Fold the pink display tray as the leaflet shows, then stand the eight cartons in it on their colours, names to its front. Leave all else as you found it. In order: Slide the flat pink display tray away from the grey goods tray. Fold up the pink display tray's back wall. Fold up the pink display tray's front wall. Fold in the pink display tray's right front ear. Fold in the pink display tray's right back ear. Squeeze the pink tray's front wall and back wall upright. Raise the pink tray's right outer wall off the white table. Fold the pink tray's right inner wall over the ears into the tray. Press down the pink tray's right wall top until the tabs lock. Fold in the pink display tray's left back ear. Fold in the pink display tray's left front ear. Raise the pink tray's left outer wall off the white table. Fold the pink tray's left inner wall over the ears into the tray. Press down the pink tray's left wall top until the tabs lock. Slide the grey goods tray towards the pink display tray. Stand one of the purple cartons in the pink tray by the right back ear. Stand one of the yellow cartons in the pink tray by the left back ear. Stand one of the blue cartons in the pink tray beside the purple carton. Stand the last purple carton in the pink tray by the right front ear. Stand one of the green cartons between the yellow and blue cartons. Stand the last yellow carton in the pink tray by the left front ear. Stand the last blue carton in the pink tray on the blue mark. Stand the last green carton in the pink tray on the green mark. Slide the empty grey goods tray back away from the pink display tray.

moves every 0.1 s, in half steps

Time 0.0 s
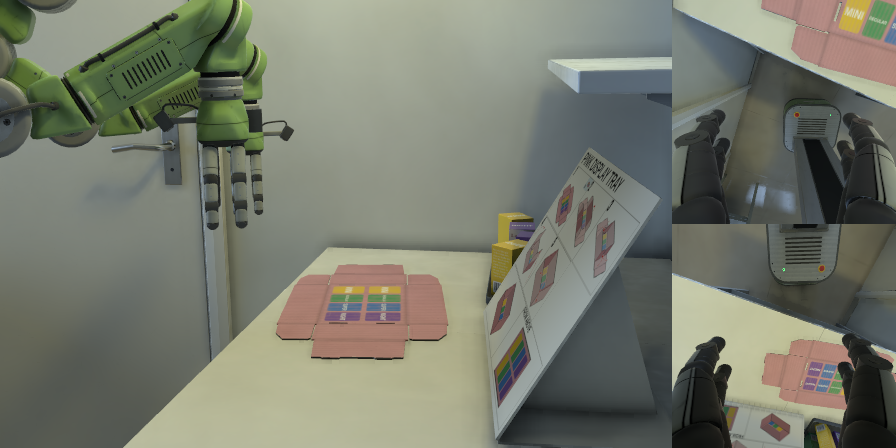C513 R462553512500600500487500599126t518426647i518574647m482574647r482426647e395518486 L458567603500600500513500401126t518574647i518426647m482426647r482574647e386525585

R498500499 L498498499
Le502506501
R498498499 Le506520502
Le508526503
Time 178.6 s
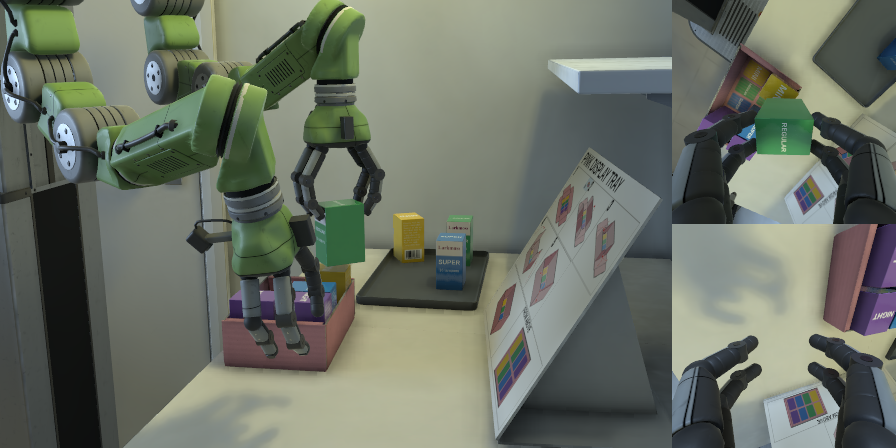C513 R488577459521595523520473594056t519464646i518536647m482537647r482464646e423528502 L501556530501600500593499538057t518536646i518463646m482464646r482536646e452515587

L453502467500578500500e485504484
Re502502498 L469504481500560502500e492510486
L484504491500540502500e498504494
L494502498498520500500
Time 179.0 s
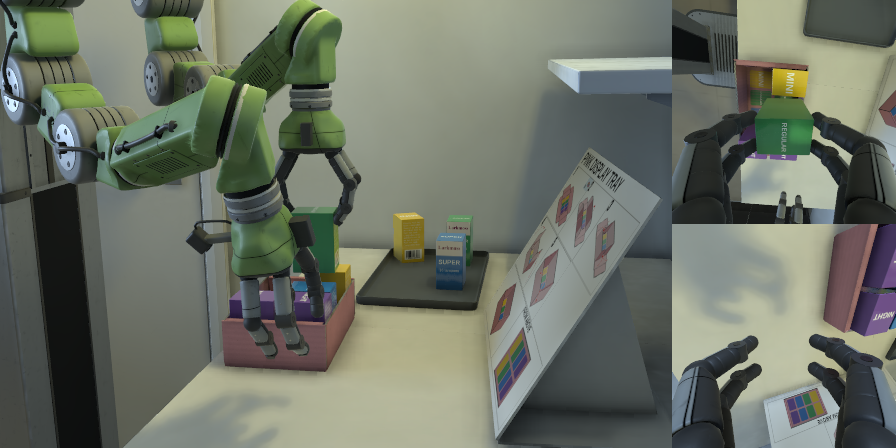C513 R488577459521595523520473594056t519464646i518536647m482537647r482464646e423528502 L492558524500600501599500486057t518536646i518463646m482464646r482536646e450516585

hold
hold
hold
L500516504
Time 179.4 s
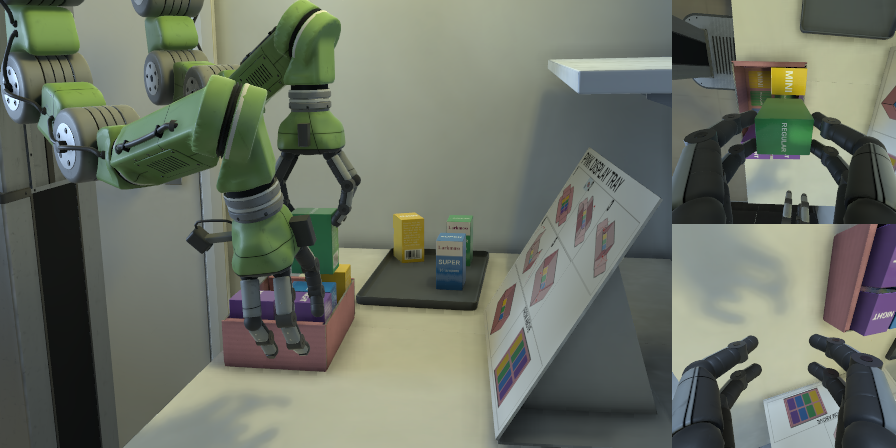C513 R488577459521595523520473594056t519464646i518536647m482537647r482464646e423528502 L492558523500600500598500480057t518536646i518463646m482464646r482536646e449517585

L500534504
L500550504
L500556504
L502564502
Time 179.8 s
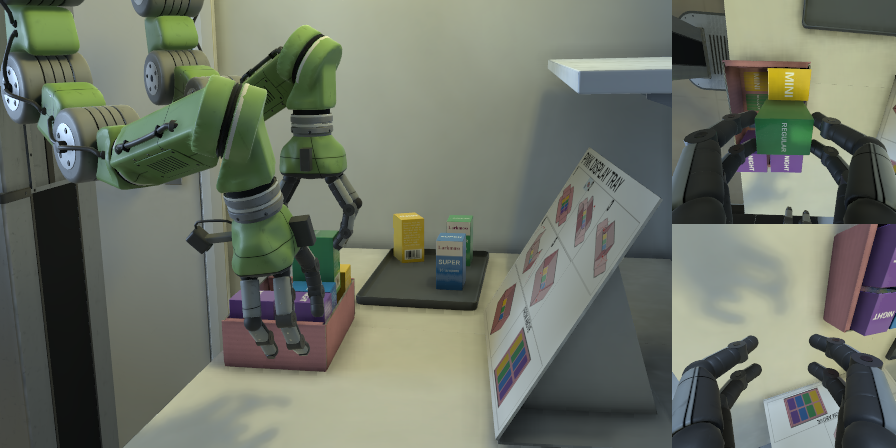C513 R488577459521595523520473594056t519464646i518536647m482537647r482464646e423528502 L492568524500600500598500480057t518536646i518463646m482464646r482536646e449522586

L504566502
L506556502
L504540502
L502520500
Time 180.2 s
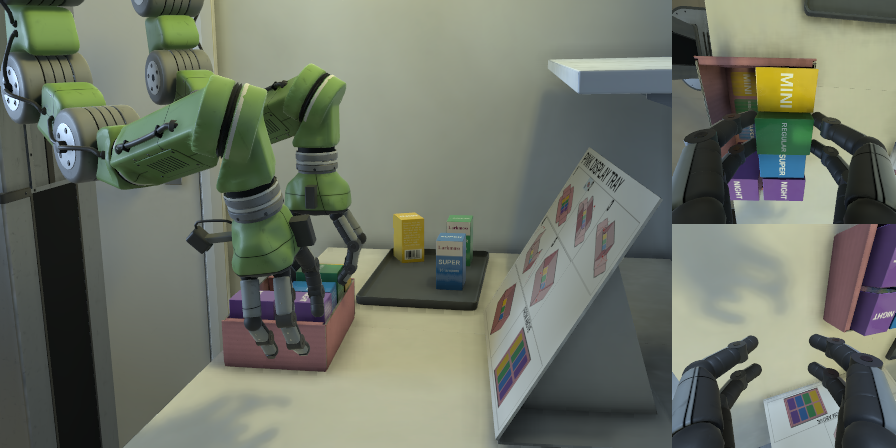C513 R488577459521595523520473594056t519464646i518536647m482537647r482464646e423528502 L493580523500600500598500480057t518536646i518463646m482464646r482536646e449527586

hold
hold
hold
Lt500497500i500505500m500505500r500495500
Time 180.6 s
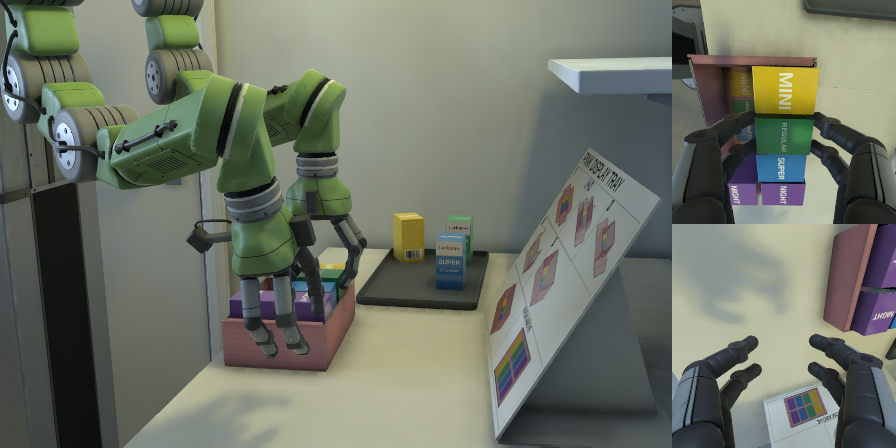C513 R488577459521595523520473594056t519464646i518536647m482537647r482464646e423528502 L493581523500600500598500480057t518536646i518463646m482464646r482536646e449527586

L498500502t500501500i500501500m500501500r500499500
Li500499500m500499500r500501500
L498502504t500502500i500498500m500498500r500502500
Lt500502500i500498500m500498500r500502500
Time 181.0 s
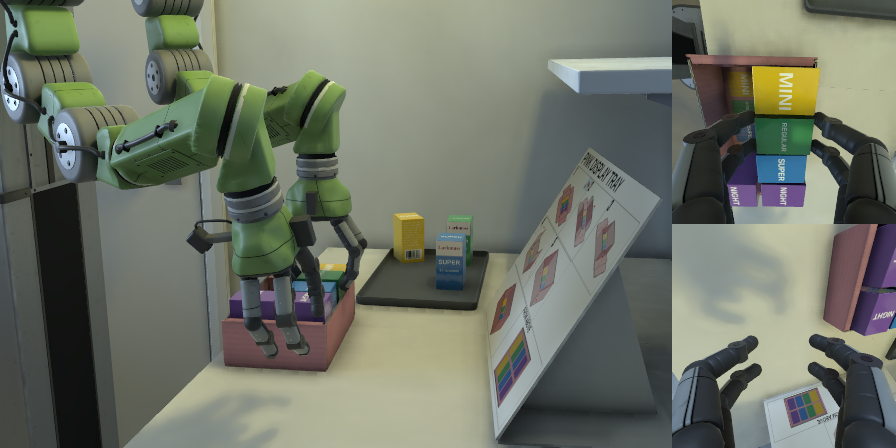C513 R488577459521595523520473594056t519464646i518536647m482537647r482464646e423528502 L493582523500600500598500480061t518539646i518461647m482461647r482539647e449528586

Lt500503500i500497500m500497500r500503500
L498500502t500503500i500496500m500496500r500503500
L498498502m500497500r500503500
L498480502
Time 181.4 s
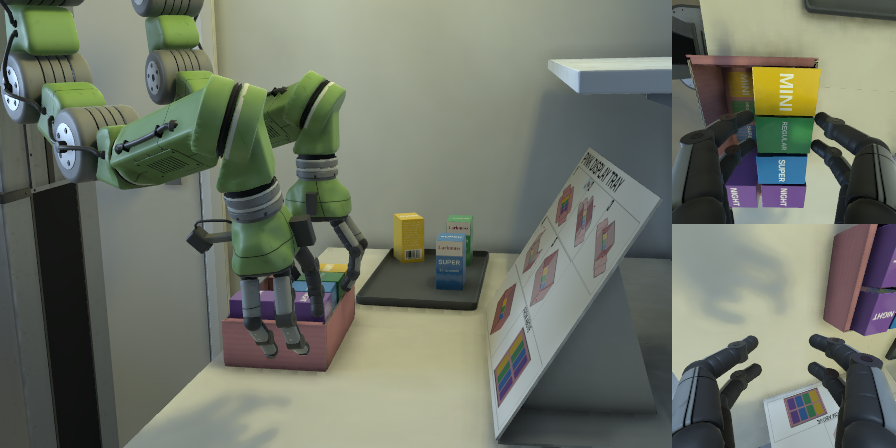C513 R488577459521595523520473594056t519464646i518536647m482537647r482464646e423528502 L493581523500600500598500480068t518542646i518458647m482458647r482542647e449528586

L500464504t500501500
L505466516502498500500
L511476536504496500500
L520482561504494502500
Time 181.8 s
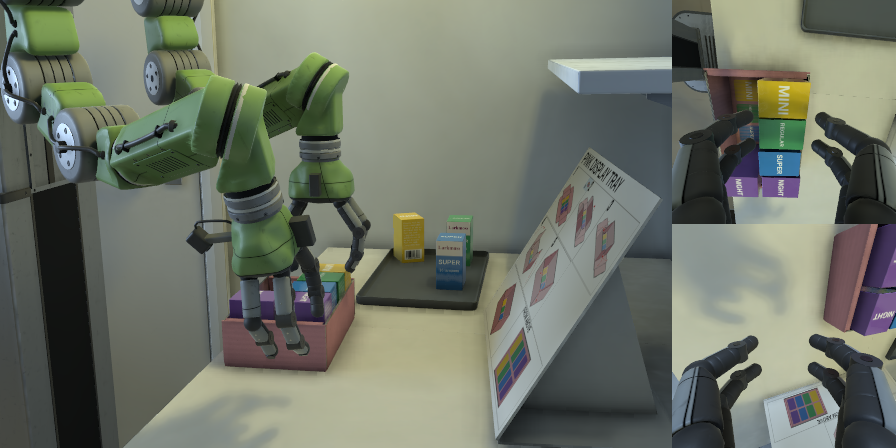C513 R488577459521595523520473594056t519464646i518536647m482537647r482464646e423528502 L495575528500600501598500482069t518542646i518458647m482458647r482542647e449526588

L531484585506492502500
L537486605508490502500
L542484615508488502500
L542484621508488502500
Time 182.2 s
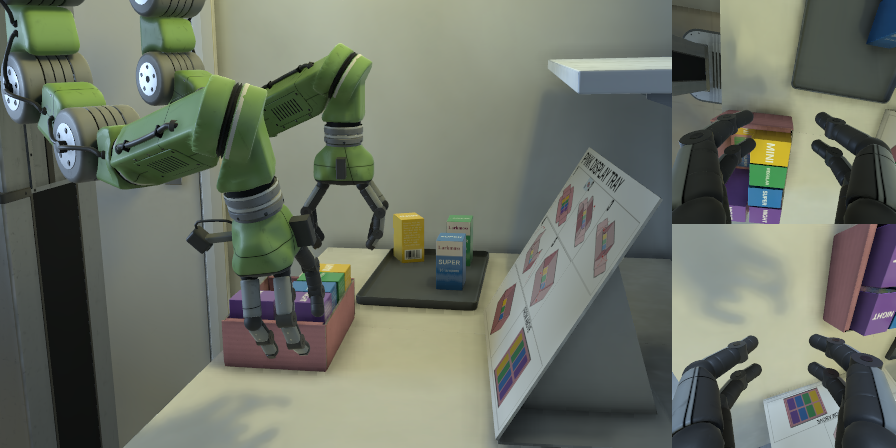C513 R488577459521595523520473594056t519464646i518536647m482537647r482464646e423528502 L504572551499600506600502490069t518542646i518458647m482458647r482542647e449526598

L542486621510488500500
Re502502498 L544488621510488500500e503482540
L546490621510488500500
L546496619512486500500
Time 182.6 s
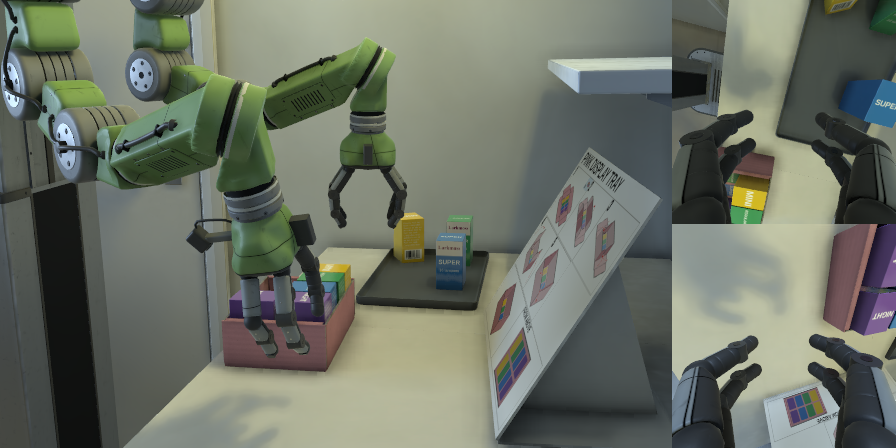C513 R488577459521595523520473594056t519464646i518536647m482537647r482464646e423528502 L514570577498599512600502500069t518542646i518458647m482458647r482542647e450523607

Re502502500 L548502619512486500500e517494527
L550504618510488500500
L548504619508490500500
L548502619508490498500
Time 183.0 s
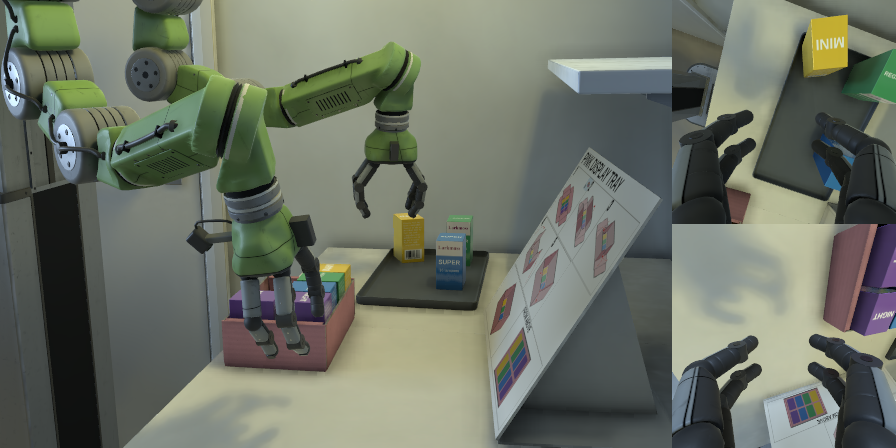C513 R488577459521595523520473594056t519464646i518536647m482537647r482464646e423529502 L524571602496598518600503509069t518542646i518458647m482458647r482542647e454523614

L546502619510490498500
L542504609510490498500
L537504593508490498500
L526506567508492498500
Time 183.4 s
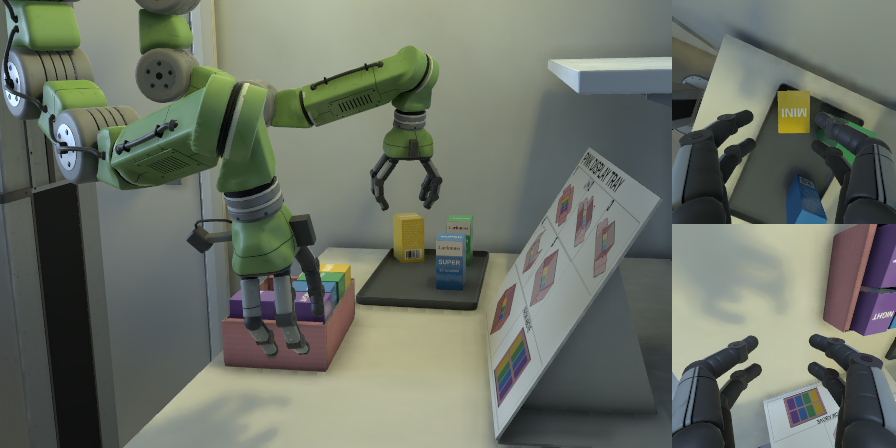C513 R488577460521595523520473594056t519464646i518536647m482537647r482464646e423529502 L533571624495597523599501517069t518542646i518458647m482458647r482542647e460524619

L515508542508492498500
L507504520
hold
hold
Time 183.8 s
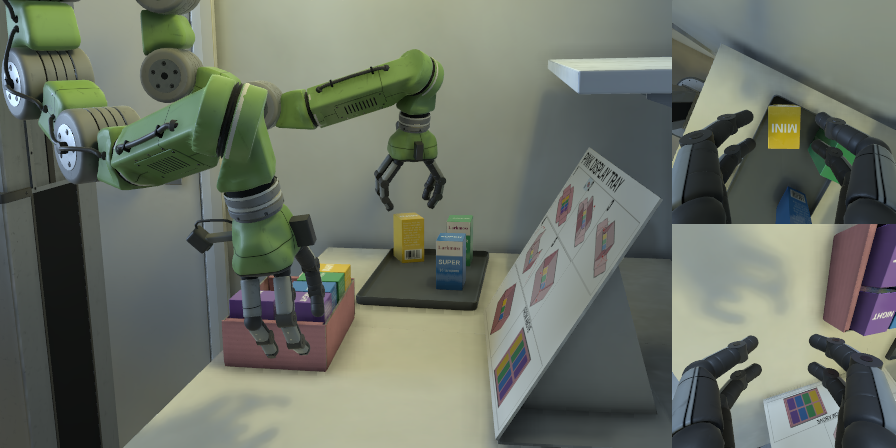C513 R488577459521595523520473594056t519464646i518536647m482537647r482464646e423529502 L535572628495597525598500519069t518542646i518458647m482458647r482542647e462525620

L498500500
hold
hold
L500512500t500497500i500503500m500503500r500497500
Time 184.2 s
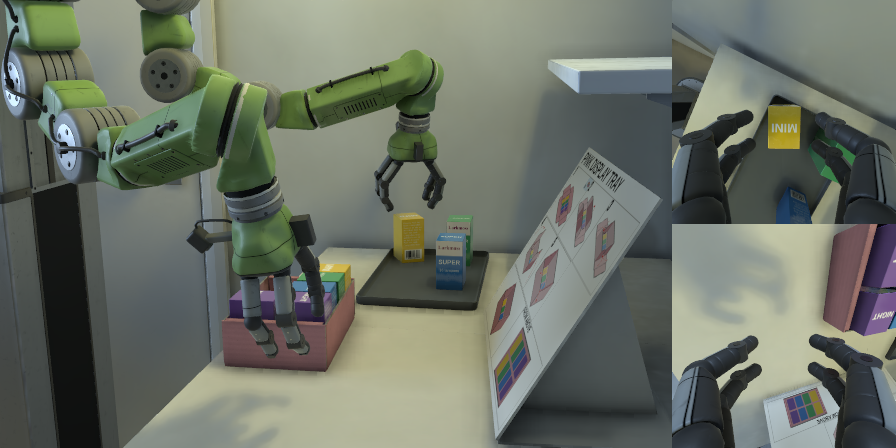C513 R488577460521595523520473594056t519464646i518536647m482537647r482464646e423529502 L535573627495597526598500519069t518542646i518458647m482458647r482542647e462525620

L500524498
L498530498t500494499i500509499m500509499r500491499
L498528500t500499500i500501500m500501500r500499500
L498526502t500496500i500506500m500506500r500494500
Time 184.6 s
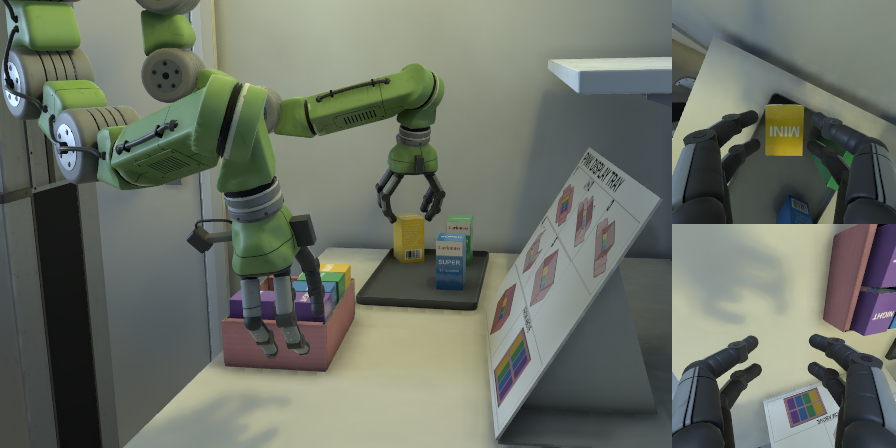C513 R488577459521595523520473594056t519464646i518536647m482537647r482464646e423529502 L535579627495597526598500519058t518538646i518463646m482464646r482536646e462527620

L500522502t500500501i500499501m500498501r500502501
L498514502i500499500m500499500r500501500
hold
hold
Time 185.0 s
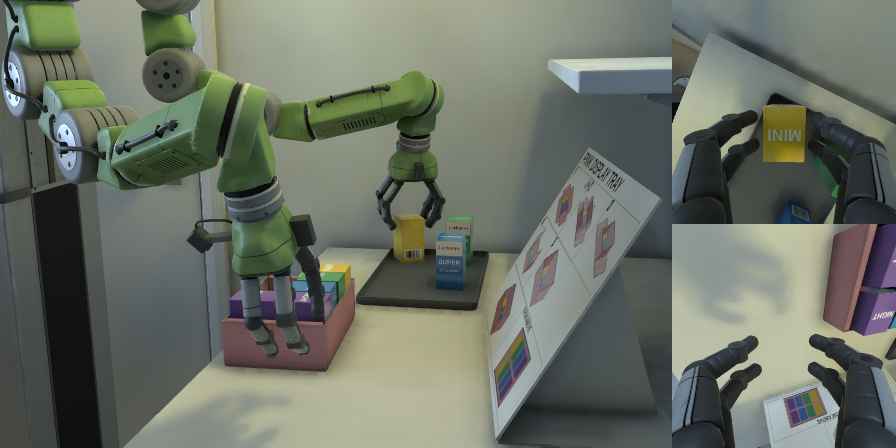C513 R488577459521595523520473594056t519464646i518536647m482537647r482464646e423529502 L535582627495597526598500519060t518538647i518462647m482462646r482538646e461529620

hold
Lt500497500i500503500m500503500r500497500
Lt500491500i500509500m500508500r500492500
Lt500488500i500512500m500512500r500488500
Lt500498500i500503500m500503500r500497500
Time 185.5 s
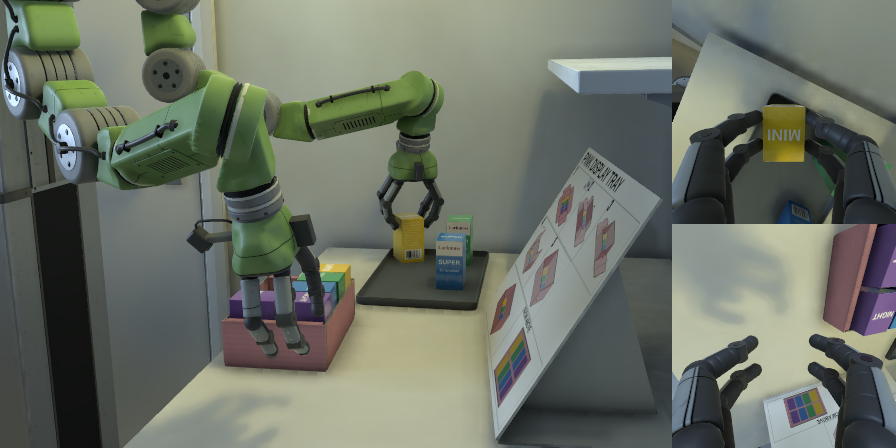C513 R488577459521595523520473594056t519464646i518536647m482537647r482464646e423529502 L535582627495597526598500519044t518529647i518470647m482470647r482530647e461529620

Lt500494498i500508498m500509498r500491498
Lt500493498i500511498m500510498r500490498
L498496500
L498484500500498500500i500510498m500510498r500490498
L496470494500496500500
